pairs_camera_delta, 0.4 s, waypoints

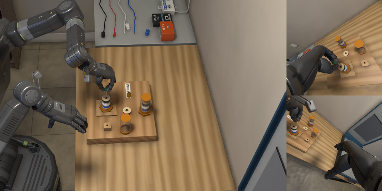R -268 104 1416, -5 64 76, 100 -3 9, 96, tips 15 -12 123, 21 106 124, 4 106 125, -13 107 122, -28 104 102. L -157 -30 1678, -5 65 76, -95 20 -24, 4, tips 15 -37 124, 24 -55 125, 6 -56 126, -10 -41 57, -22 -41 52. Camera 1467, 5 -65 -76

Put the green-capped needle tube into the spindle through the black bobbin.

R: position x=+0 y=+1 z=+0 | L: position x=-2 y=-5 z=+18 rotation rx=+0.2 ry=+1.8 rz=+2.8 grip=-4 thumb thumb_x=+1 thumb_y=-11 thumb_z=-4 index index_x=-1 index_y=+5 index_z=-2 middle middle_x=+0 middle_y=+6 middle_z=-2 ring ring_x=+0 ring_y=-1 ring_z=-1 little little_x=+0 little_y=+0 little_z=+0
